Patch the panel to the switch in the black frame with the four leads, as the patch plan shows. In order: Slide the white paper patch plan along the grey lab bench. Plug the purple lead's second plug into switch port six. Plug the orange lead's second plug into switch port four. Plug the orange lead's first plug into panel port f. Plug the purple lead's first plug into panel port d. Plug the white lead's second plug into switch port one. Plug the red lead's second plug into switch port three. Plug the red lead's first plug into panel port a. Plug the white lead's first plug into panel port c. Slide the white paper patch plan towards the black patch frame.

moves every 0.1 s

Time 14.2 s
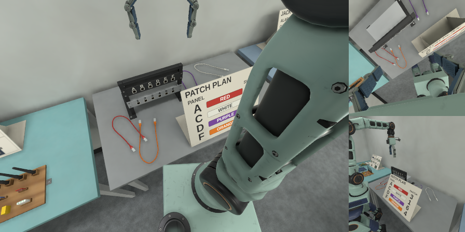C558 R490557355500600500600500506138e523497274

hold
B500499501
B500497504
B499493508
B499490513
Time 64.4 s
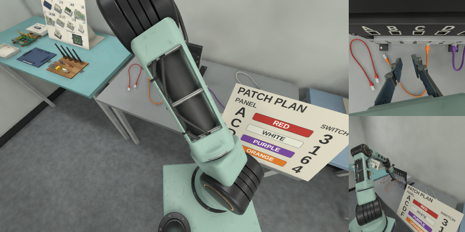C558 R476628411506595532600497492030e486524311

R454527507501475502500
R465535506501482502500
R477537507501488502500
R488534508501494502500
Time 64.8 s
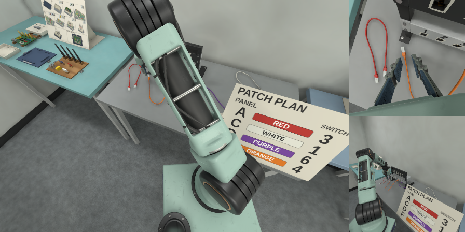C558 R460641414494594533598499521030e485531318

R495525507
R499515505
R500506502
R500502501
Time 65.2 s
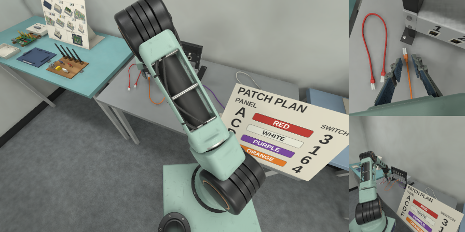C558 R458649416493594534597500522030e485536322

hold
R500500500500499500500
hold
R501500500500500500500
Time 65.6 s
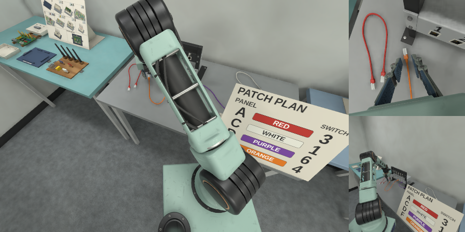C558 R458649416492594534597500523030e485536322

hold
R500502501500502500500
R499504501500504500500
R498505501500504500500
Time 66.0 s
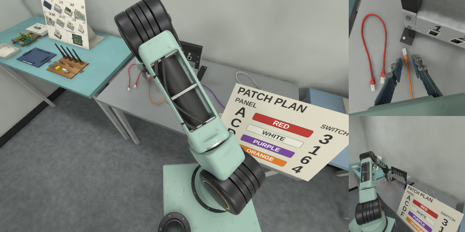C558 R458650416493594534598500520030e484537322

R498505501500504500500
R499505501500504500500
R499506501500504500500
R499506501e492507499
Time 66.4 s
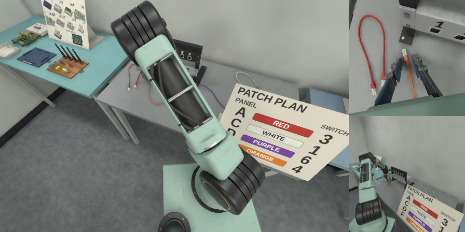C558 R458652417495594534599500514030e481539322

R498505501500501500500e494506500
R498504503
R500504504
R501504504
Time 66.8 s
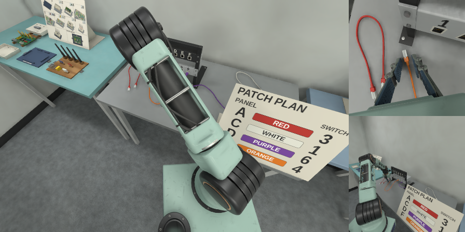C558 R457654418496594534599500513030e480542322

R500503504
R500500499
hold
hold
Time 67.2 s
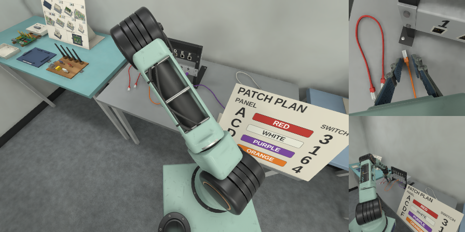C558 R457654418495594534599500513030e480542323

hold
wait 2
R500500500500500500470
hold
hold
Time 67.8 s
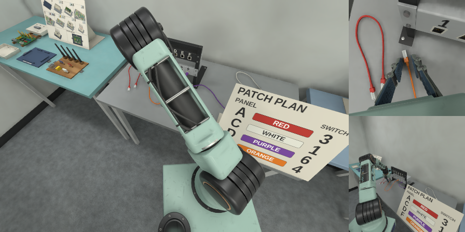C558 R457654418495594534599500513023e480542323

hold
hold
hold
hold
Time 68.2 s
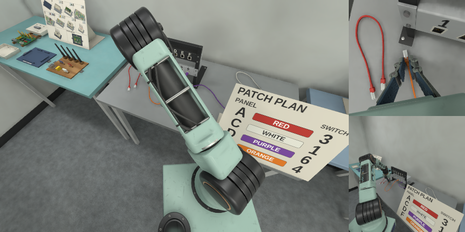C558 R457654418495594534599500513012e480542323

hold
R501496499
R504491498500501500500
R512482494501502501500
R521474490502504501500
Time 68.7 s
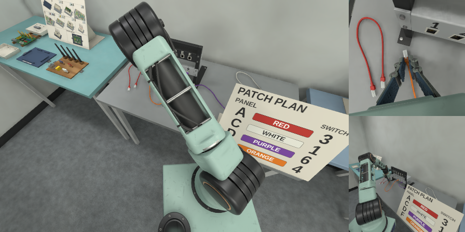C558 R460650417495594535599500512012e482538320

R530468485502506502500
R536466482503507502500
R541464481503507502500
R541465480503508502500
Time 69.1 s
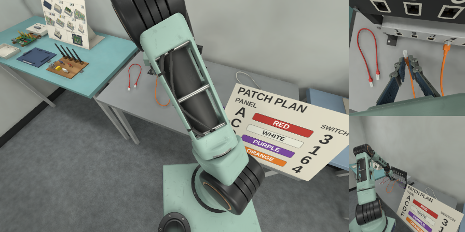C558 R474635409495592540600504503012e490522310

R541466480503508501500
R541465479503508501500
R541465479503508501500
R542466480504508501500
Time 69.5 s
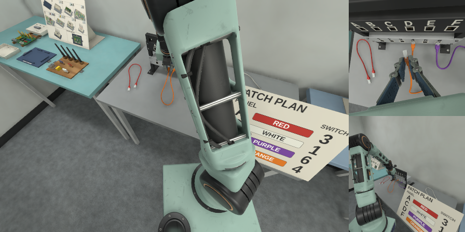C558 R492620400498589546599507491012e501508296

R540467481504508501500
R538469482503507501500
R533477489502506501500
R525488498502505500500
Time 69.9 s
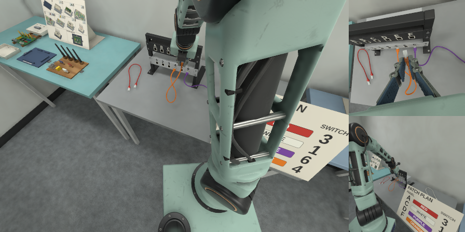C558 R509608393500586550598510482012e512501284

R516500508
R510508513
R506510513500501500500
R503507509
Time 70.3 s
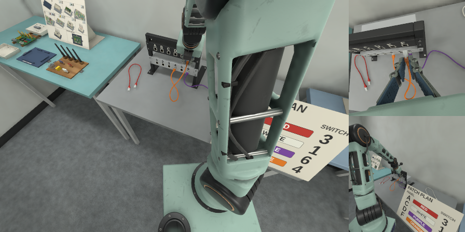C558 R514610397502586551597510479012e512502287

R501503504
hold
hold
hold
R500501501501500500500
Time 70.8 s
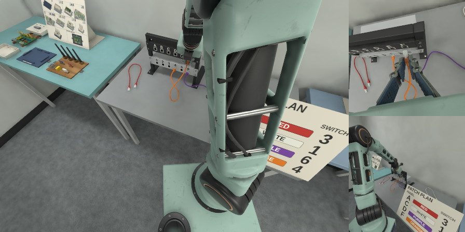C558 R514610398502586551597510479012e511502289

R500502502504500499500
R500503503504500499500
R500502503
R501502504
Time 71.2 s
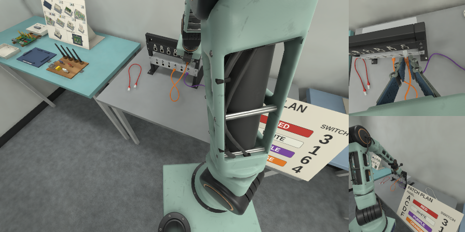C558 R514611399503584555597510479012e511503289

R501502504
R501502503
R501501502
R501501503
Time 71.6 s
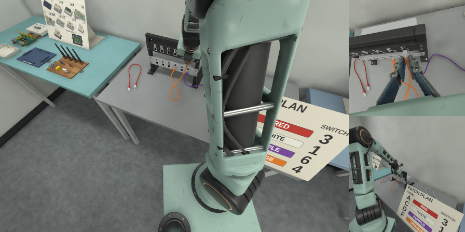C558 R515612401503584555597510479012e510503290

R501501503
R500500500
hold
hold
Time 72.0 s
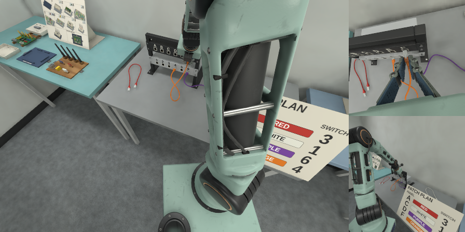C558 R515612401503584555597510479012e510503291

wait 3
R501500500
R502501500
R501500501496503502500
R500497503491506503500
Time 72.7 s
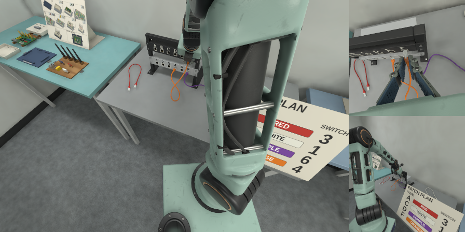C558 R515612401503585553597511477012e510504292

R499497504489507503500
R499497504490507503500
R499498503495505502500
hold
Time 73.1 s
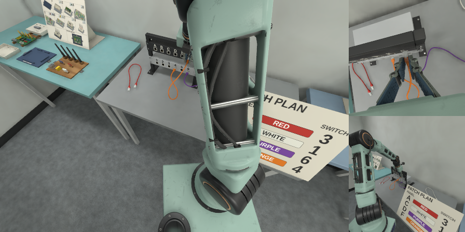C558 R515611402504592540594511467012e507506296

hold
R500499501500500501500
R500498502497501503500
R501498504494502504500
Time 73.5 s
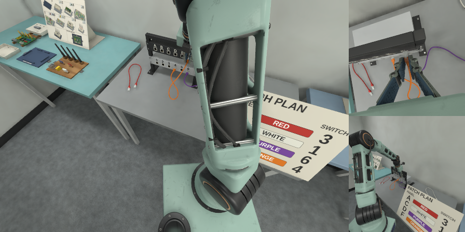C558 R515610403503593538593511466012e507507298

R502498506496502502500
R502499506
R502500504
R502500505
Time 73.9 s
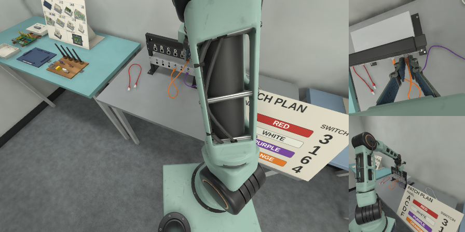C558 R515610405502594534592512464012e507508301

R502500506
R503500507
hold
R502500506
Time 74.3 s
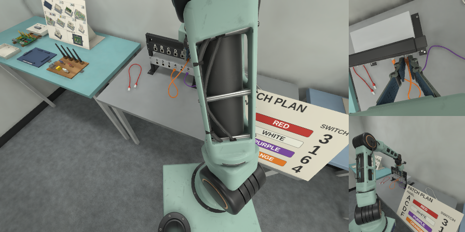C558 R516610405501594533592512463012e507509303

R501500503
R500500500
R499500499
hold
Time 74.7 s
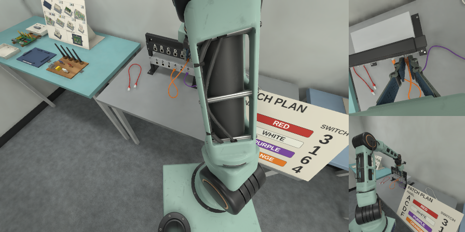C558 R515610405502594534592512463012e507508301

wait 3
R499499499
hold
hold
R499499499500500500518
hold
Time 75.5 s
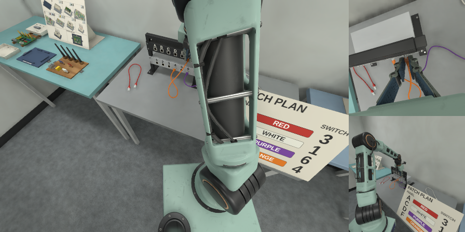C558 R515610405502594534592512463014e507508301

R499500499
hold
R500500500
hold
R500498499
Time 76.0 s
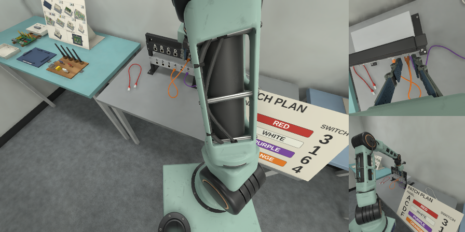C558 R515610404502594534592512463030e507508301

R499494496
R501489490500503500500
R505484484500509500500
R514488480499520499500
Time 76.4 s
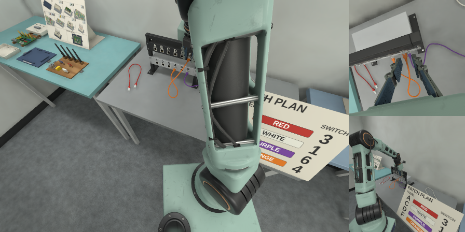C558 R516605400504594534590512458030e508506296

R524498477499532499500
R532513476499542498500
R538525475498548498500e464517511
R539533475497549498500e461526522
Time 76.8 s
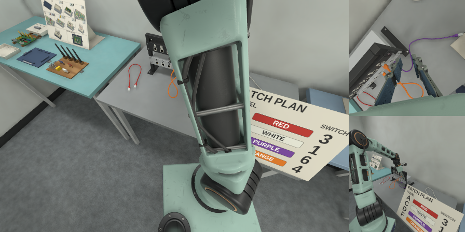C558 R529610390523594524552509415030e498508294

R540536473497550498500e465531530
R539534473497550499500e475533535
R539531473498550500500
R539530473498550500500
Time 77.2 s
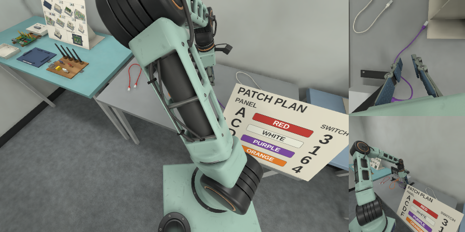C558 R546625378533594497479505402030e488522309

R538527473497550500500
R536527474497548501500
R534528476498544501500
R528528478499534501500
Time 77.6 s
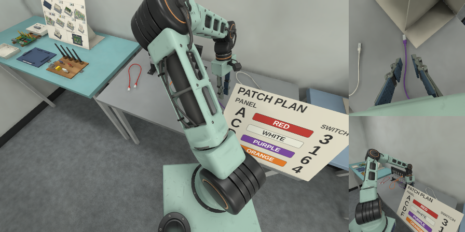C558 R562637367521594473420500440030e493536327

R519529482500522501500
R511525487500512500500
R505519492
R502511496
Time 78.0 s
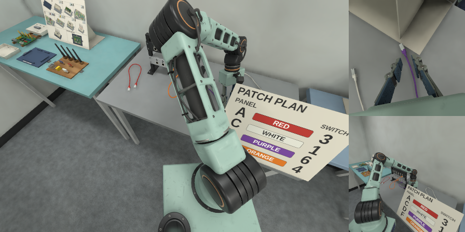C558 R568647361513594468408499460030e498542334

R501504498
hold
hold
hold
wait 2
